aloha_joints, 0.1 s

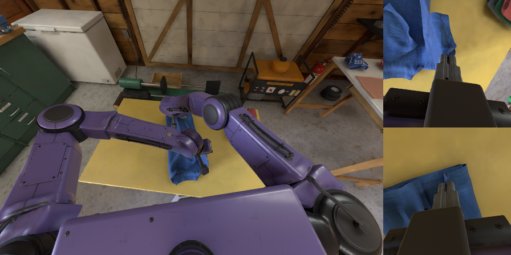R joints 97 -23 21 49 -41 -65 83, 618 -28 27, 31 -35 -88, -12 -94 33, 2. L joints 90 16 76 122 -96 -71 131, 326 -102 128, 17 -38 -91, -6 -92 38, 3. Torso joints 781. Base. Head -8 58. Camera 118 -9 682, 53 -7 -85, -14 -99 0
[1.574, 0.280, 1.326, 2.128, -1.677, -1.237, 2.290, 0.03, 1.698, -0.395, 0.363, 0.855, -0.711, -1.129, 1.450, 0.03, 0.781, 0.000, 0.000, 0.000, -0.138, 1.011]

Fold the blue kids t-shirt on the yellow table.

[1.556, 0.425, 1.322, 2.219, -1.699, -1.181, 2.214, 0.06, 1.698, -0.395, 0.363, 0.855, -0.711, -1.130, 1.451, 0.05, 0.781, 0.000, 0.000, 0.000, -0.139, 1.010]
